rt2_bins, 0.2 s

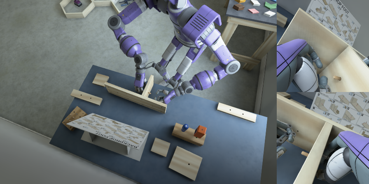R 445 127 77, -10 18 -98, 88 47 0, 15, tips 15 32 124, 21 62 125, 4 61 125, -12 62 122. L 419 211 66, 51 -81 -29, -84 -54 1, 11, tips 17 -28 107, 18 -65 108, 7 -44 74, -10 -40 66. Base. Camera 732 575 1194, -20 -37 -91, -79 61 -8

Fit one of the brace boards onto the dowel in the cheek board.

0 130 124 138 128 128 128 217 128 128 128 128 128 128 128 128 128 128 128 128 128 128 128 128 128 128 225 128 128 128 128 128 128 128 128 129 128 128 128 128 128 128
